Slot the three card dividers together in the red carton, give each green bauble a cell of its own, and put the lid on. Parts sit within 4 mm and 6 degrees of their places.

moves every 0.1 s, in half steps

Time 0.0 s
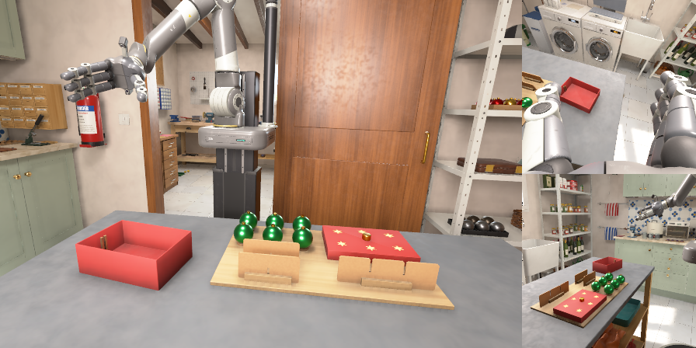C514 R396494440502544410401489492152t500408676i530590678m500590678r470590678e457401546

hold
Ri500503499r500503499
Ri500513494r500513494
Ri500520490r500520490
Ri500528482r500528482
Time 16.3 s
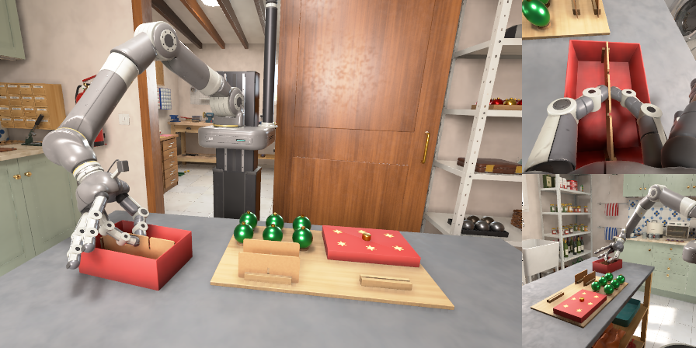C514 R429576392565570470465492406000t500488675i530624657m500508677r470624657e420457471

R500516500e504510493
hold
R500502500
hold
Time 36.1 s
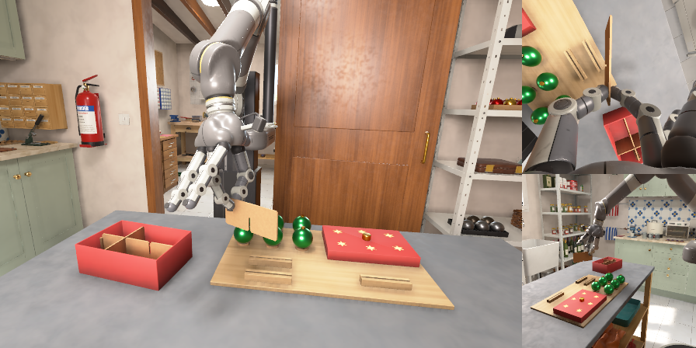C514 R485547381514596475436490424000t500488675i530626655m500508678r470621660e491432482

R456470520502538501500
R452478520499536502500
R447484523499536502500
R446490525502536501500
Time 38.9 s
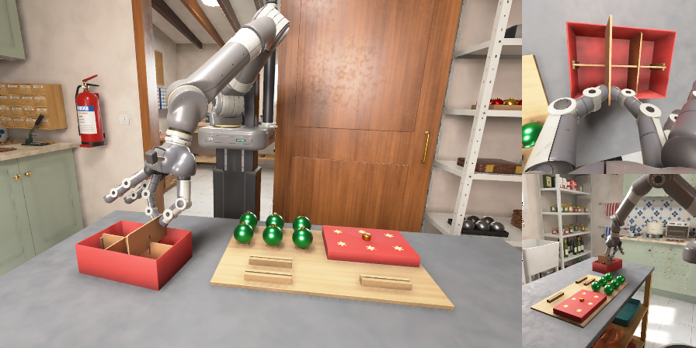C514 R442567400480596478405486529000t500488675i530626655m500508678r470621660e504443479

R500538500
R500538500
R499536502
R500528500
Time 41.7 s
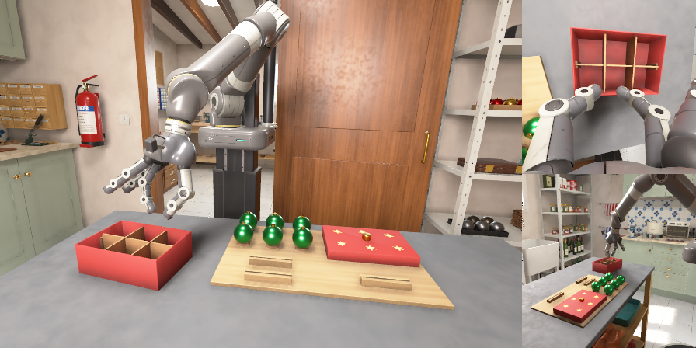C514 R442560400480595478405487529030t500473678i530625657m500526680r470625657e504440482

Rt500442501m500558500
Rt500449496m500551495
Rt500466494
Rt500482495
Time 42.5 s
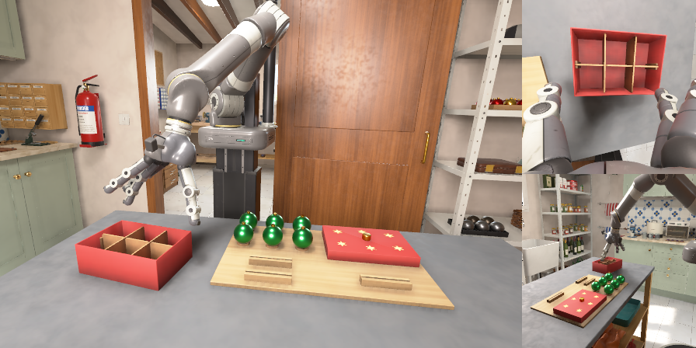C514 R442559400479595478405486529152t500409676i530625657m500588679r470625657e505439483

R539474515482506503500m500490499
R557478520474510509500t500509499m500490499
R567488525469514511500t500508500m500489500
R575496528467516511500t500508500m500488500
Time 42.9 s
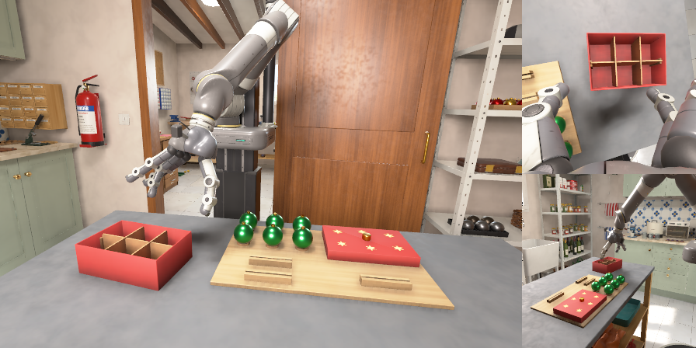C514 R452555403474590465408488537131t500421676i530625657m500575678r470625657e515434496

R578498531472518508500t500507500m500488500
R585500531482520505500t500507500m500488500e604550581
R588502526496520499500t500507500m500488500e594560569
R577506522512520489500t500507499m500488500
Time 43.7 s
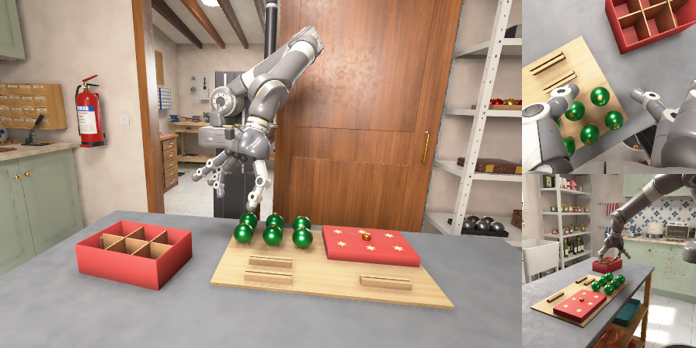C514 R484557414471592472422494563084t500438676i530625657m500545676r470625657e538447512

R529540507522512478500t500510500m500489487
R516544503515508486500t500510500m500489492
R508534502509504492500t500512493m500490497
Rt500512488m500489499
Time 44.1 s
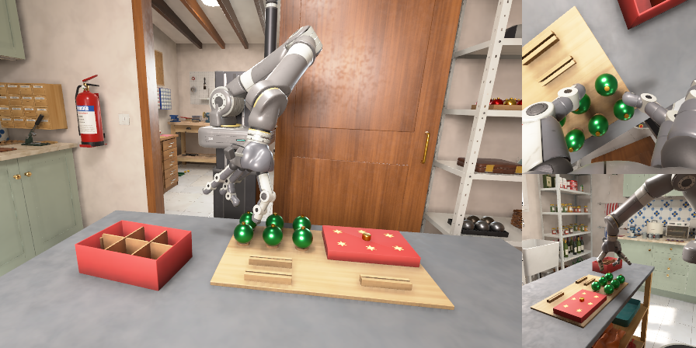C514 R490566416481597487427495569059t500449676i530625657m500531661r470625657e535450504

Rt500512485m500495500
Rt500512487m500495500
Rt500510492
Rt500507496
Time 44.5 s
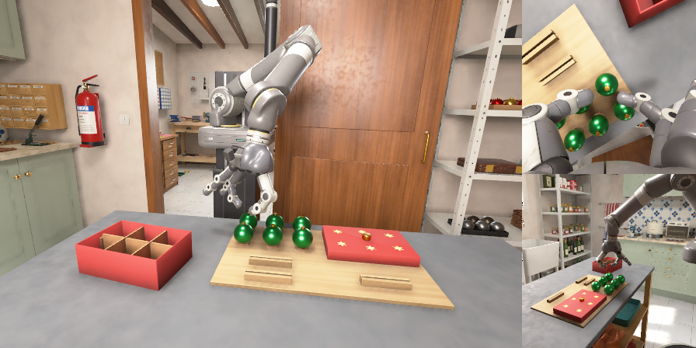C514 R490567416482598488427495569032t500467658i530625657m500522660r470625657e535449504

Rt500505499
Rt500505501
R500502500t500502501
R500514500t500504499i500499501m500496498r500498502
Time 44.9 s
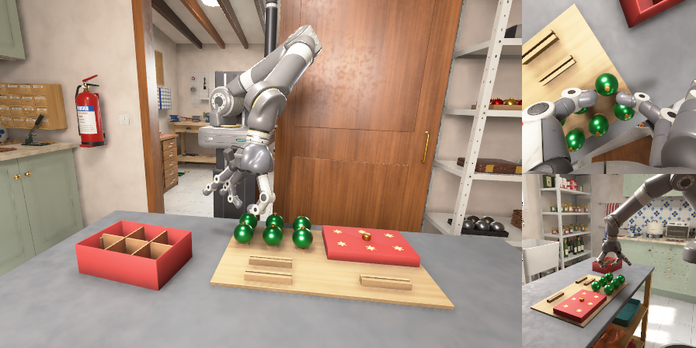C514 R490567416482598488427495569026t500472658i530625657m500521660r470625657e535449503

R499528502t500503500i500499500m500500501r500499500
R499534502t500502499m500497499
R498534499t500505498i500497503m500494497r500497503
R500528500t500503500i500505496m500501500r500505496
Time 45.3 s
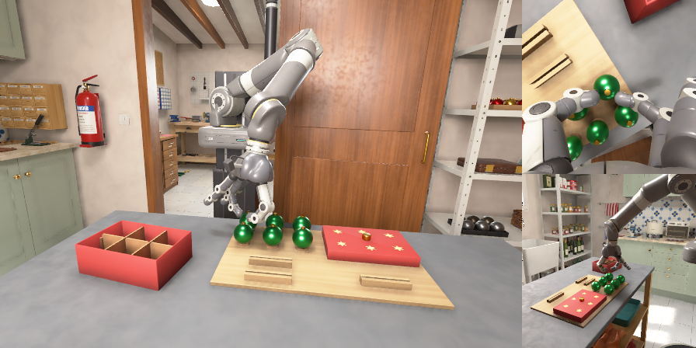C514 R490574416482598488427495568020t500475657i530620661m500518659r470620661e535453501

R500518500t500502501i500505496m500503501r500505496
R500508500
hold
hold
R499500502t500504500m500497500
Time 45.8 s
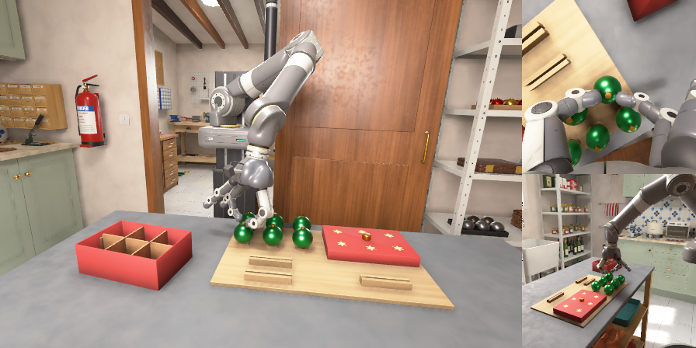C514 R490576416482598488427495568020t500477658i530624657m500520660r470624657e536454500

Rt500505500m500496500
Rt500505500m500496500
Rt500504500m500496500
Rt500503500m500496500
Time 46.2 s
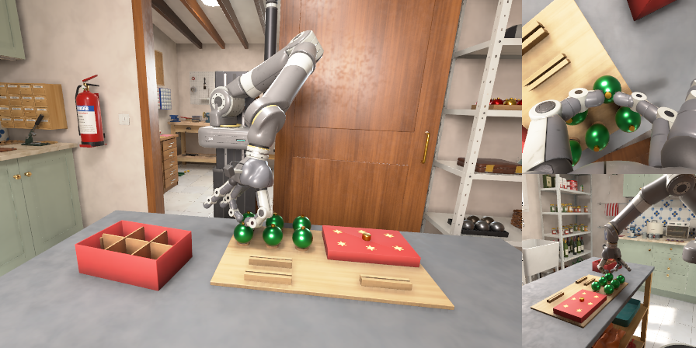C514 R490576416482598488427495569011t500481658i530625657m500516660r470625657e536454500

Rt500503500m500496500
Rt500503500m500496500
Rt500504500m500496500
Rt500504500m500495500
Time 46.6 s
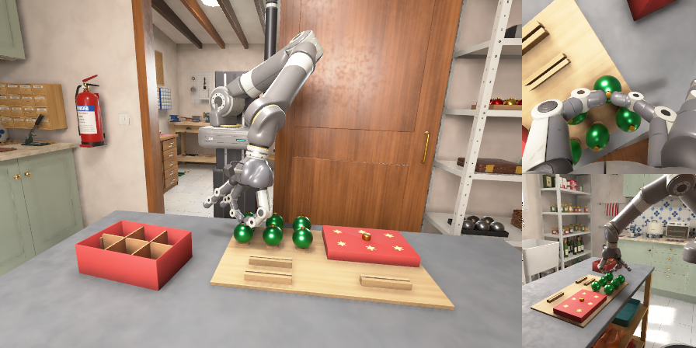C514 R490576416482598488427495569004t500484658i530625657m500512660r470625657e536454500

Rt500499500m500500501
Rt500500499i500499501m500497498r500499501
Rt500502498i500496504m500495497r500496504
Ri500494505m500496497r500494505
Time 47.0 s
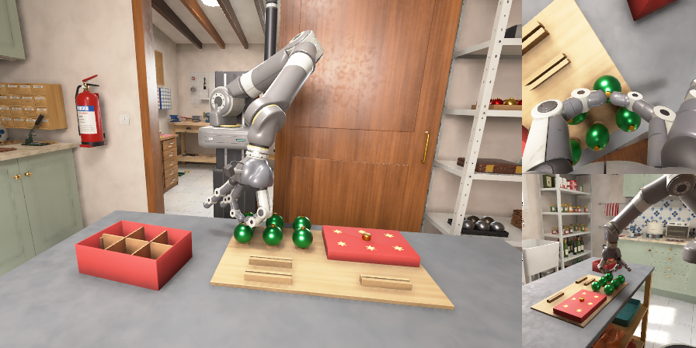C514 R490576416482598488427495569004t500484658i530624657m500511660r470624657e536454500

Rt500503499i500493506m500495498r500494505
Rt500504498i500495504r500494505
Ri500497503m500494497r500492506
Rt500505498i500496503m500493497r500492506
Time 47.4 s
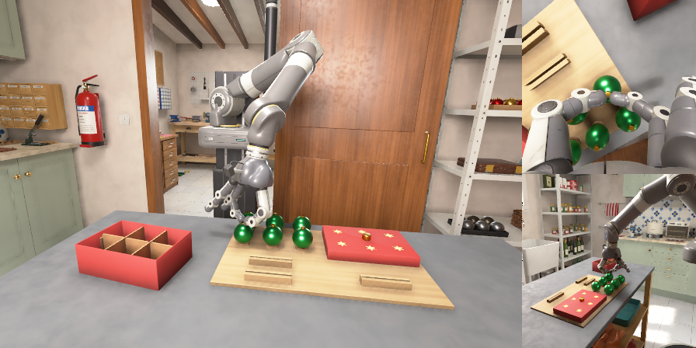C514 R490576416482598488427495569004t500484658i530614666m500511660r470616664e536454500

R498500499i500496503m500493496r500493505
R498488499i500495503r500493504
R498472499
R498448499500506500500r500494503
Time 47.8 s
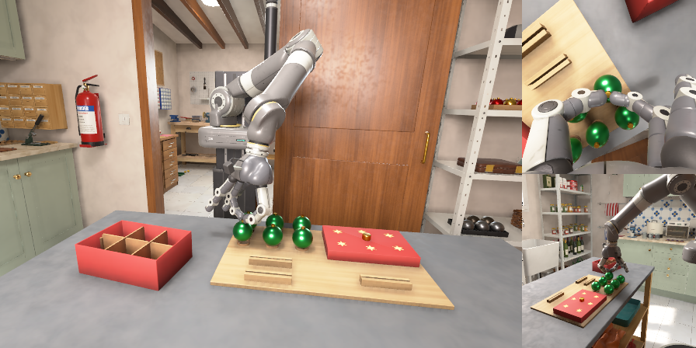C514 R490573416482598488427495569003t500485658i530608670m500511660r470606671e535452501

R495426496500514500500t500505497i500495503r500493504
R484414491502524501500i500493504r500492504
R468410482502532501500
R446424471502536501500
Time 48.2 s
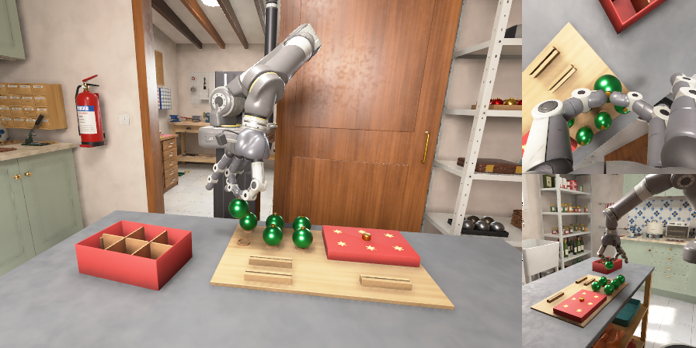C514 R486555414480598491440495580003t500485658i530602673m500511660r470598675e534447504

R429444461504538501500i500496502r500496502
R416470455504538501500
R410488453502536501500
R408502452500536500500i500497501m500492496
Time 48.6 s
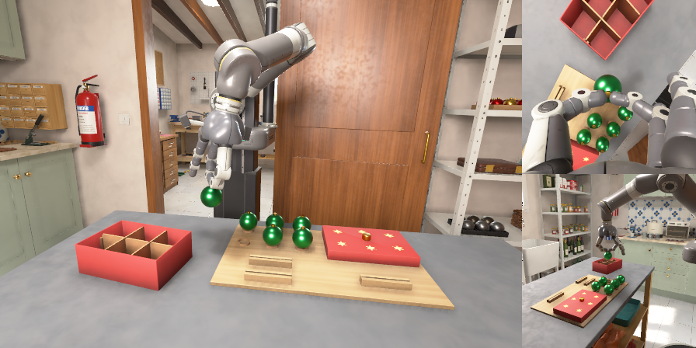C514 R469547405478598499465493594003t500485658i530599675m500511660r470595676e526451491

R410512453500536500500
R419530458502536501500
R432548464502532501500i500498501
R457552478500522500500
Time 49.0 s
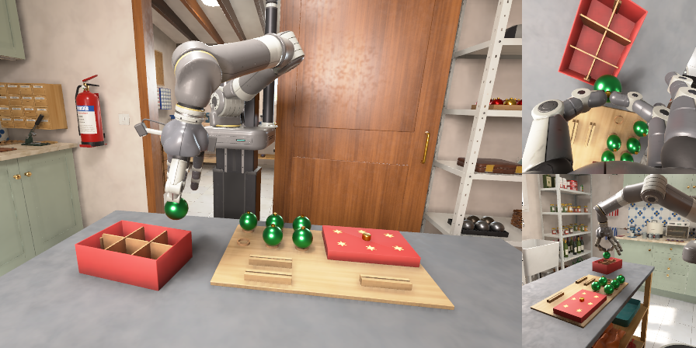C514 R453552397479598506489491599003t500485658i530597676m500511660r470595677e515463474

R482544490498510499500
R496524499
R500508500497500501500
hold
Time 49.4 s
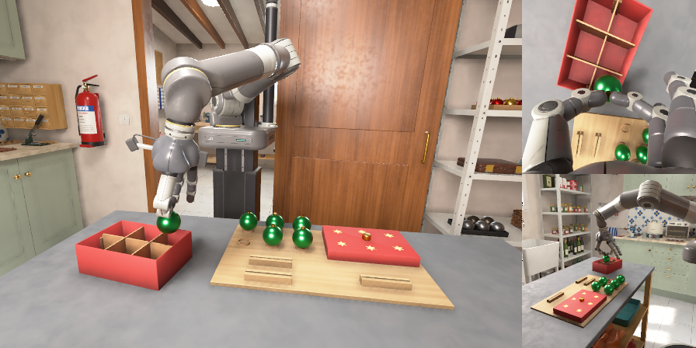C514 R449560395479598508497492600003t500485658i530595676m500511660r470595677e513467471

hold
R502518501
R504540501
R504556501
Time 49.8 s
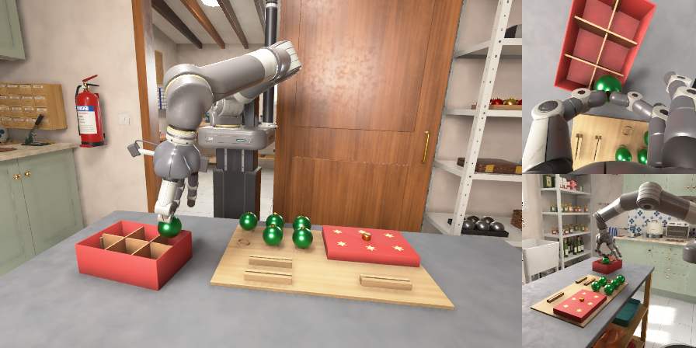C514 R449564395479598507497492600003t500485658i530595676m500511660r470595677e514469470

R502558501
R500548500
R500532500e507524498
R502516501
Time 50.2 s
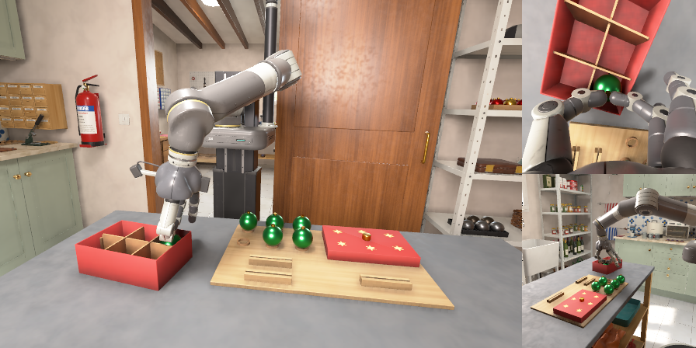C514 R449574395479598507497492600003t500485658i530595676m500511660r470595677e515476468

hold
hold
hold
Rt500504498m500494497
R500498500t500501499m500498499
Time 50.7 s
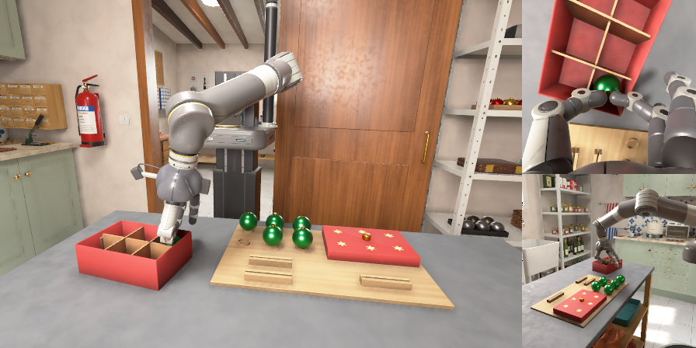C514 R450575395479598507497492600003t500485658i530595676m500511660r470595677e515476469

R500496500t500499500m500501500
R500492500t500498500m500502500
R500488500t500496500m500504500
R500482500499500502500t500492500i500510495m500509500r500510495
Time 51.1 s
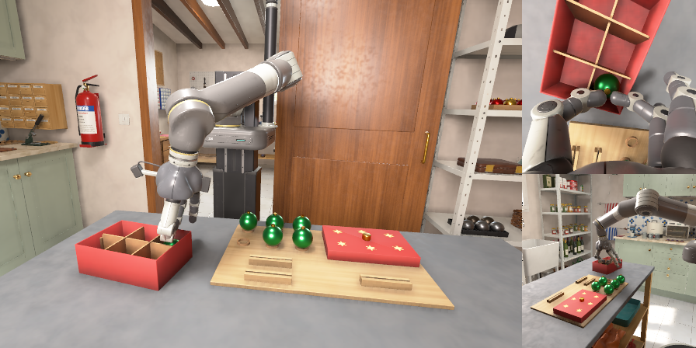C514 R450574395479598507497492600005t500484658i530595676m500512660r470595677e515475469

R501468503498498506500t500494500i500517491r500517491
R506456506499494510500i500517490m500506500r500523486
R519450519498490520500i500515490r500519487
R533452529497486529500i500512491
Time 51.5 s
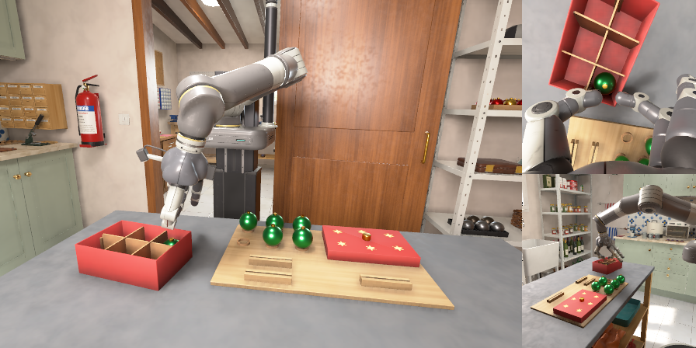C514 R451565396471595504493493600020t500478658i530613667m500520660r470616664e521472475

R546462540498484533500i500511491r500507494
R552472548496484534500r500504496
R557484553494482534500i500504496r500503497
R561490559494482532500
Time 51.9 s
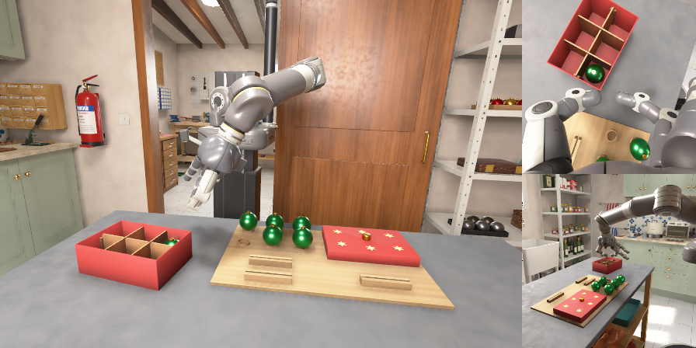C514 R460558405451587497483494598020t500477658i530623659m500521660r470623659e542476495

R567494567496480520500i500502499
R572498571499480504500
R566502569504482487500
R558506562510484476500
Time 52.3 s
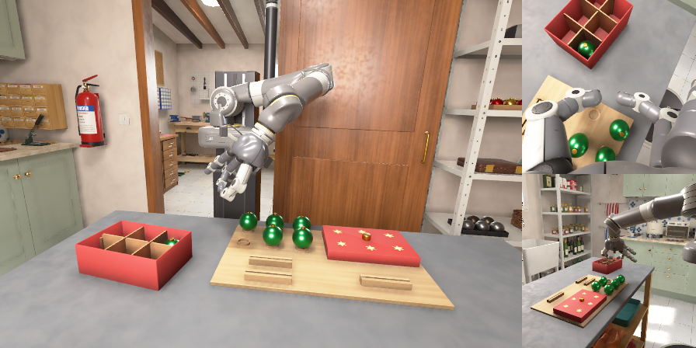C514 R477557421447583485467496594021t500477658i530625657m500521660r470624657e552473518

R552510554514486469500
R550516549515488467500
R545528544515488467500
R536540539516488469500
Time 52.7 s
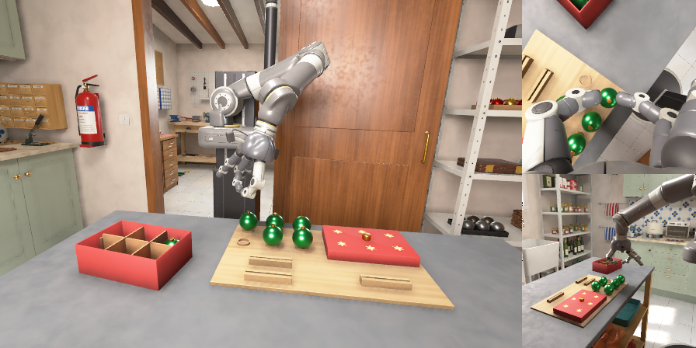C514 R489562432469595489456496590021t500477658i530625657m500521660r470624657e547455522

R522542524511492478500
R512538510506496489500
R505524506
hold
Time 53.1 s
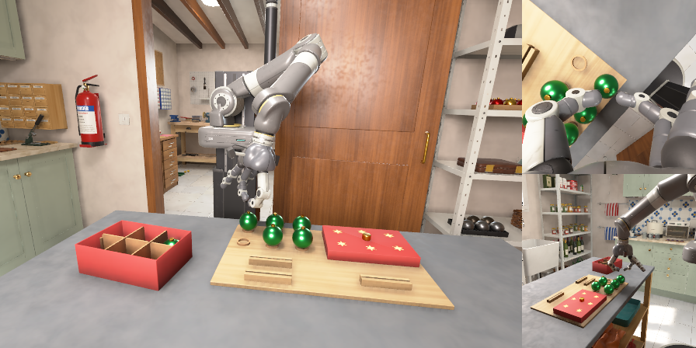C514 R492569436479598493452496587021t500477658i530625657m500521660r470624657e543452517

hold
hold
R500516500
R503532499501500498500
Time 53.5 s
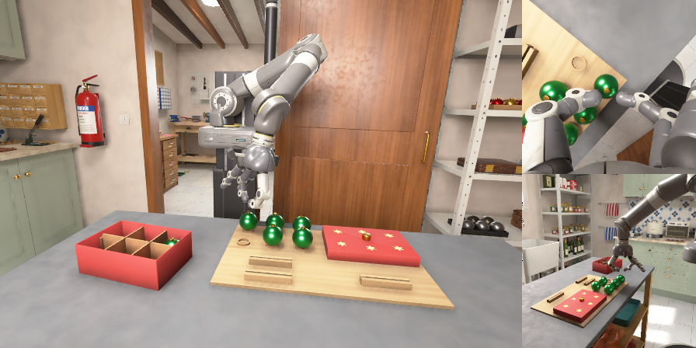C514 R492570436479598493452496587021t500477658i530625657m500521660r470624657e543453517

R501532498
R500522500
R499510502
hold
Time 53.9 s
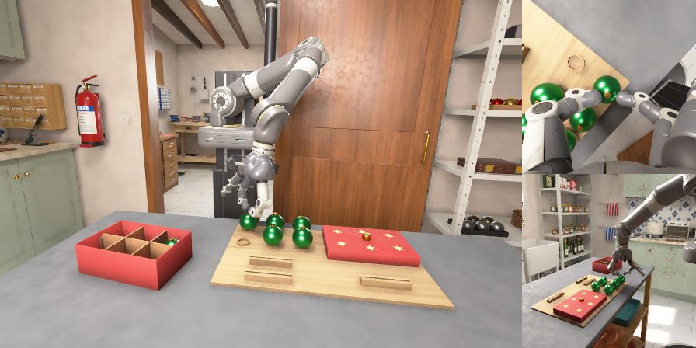C514 R492576436480598494452496587021t500477658i530625657m500521660r470624657e544455514

hold
hold
Rt500505500m500495500
hold
Rt500505500m500495500
